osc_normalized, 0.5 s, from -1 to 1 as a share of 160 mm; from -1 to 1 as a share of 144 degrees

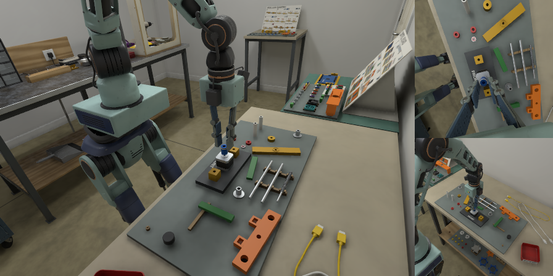R 443 -5 117, 0 0 -100, 100 -1 0, 24. Base. Camera 714 -480 475, -48 70 -53, 85 53 -7

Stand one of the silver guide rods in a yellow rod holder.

[0.413, -0.156, 0.043, 0.033, 0.003, -0.002, 0.74, 0.000, 0.000, 0.000]
